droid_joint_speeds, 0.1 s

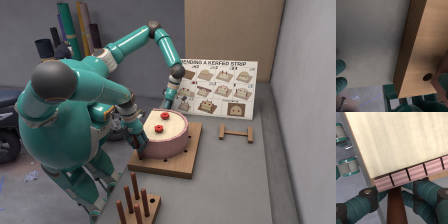R joints 142 60 -120 135 104 -48 103, 337 -103 119, 3 9 -100, 97 -24 1, 10, tips 0 -13 145, 12 13 146, -12 14 146. L joints 118 82 -117 119 123 -58 134, 355 227 63, -28 -28 -92, 10 -96 26, 111, tips 0 65 145, 12 -63 146, -12 -63 146. Torso joints 442. Base. Camera 675 -774 739, -24 81 -53, 97 25 -6

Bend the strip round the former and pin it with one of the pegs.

[-0.02, -0.04, 0.02, -0.03, 0.04, -0.03, -0.06, 0.81, 0.000, -0.069, 0.000, 0.000, 0.057, 0.000, 0.000, 0.056, 0.000, 0.00, 0.00, 0.00, 0.00, 0.00, 0.00, 0.00, 0.00, 0.000, 0.000, 0.000, 0.000, 0.000, 0.000, 0.000, 0.000, 0.000, 0.001, 0.000, 0.000, 0.00]
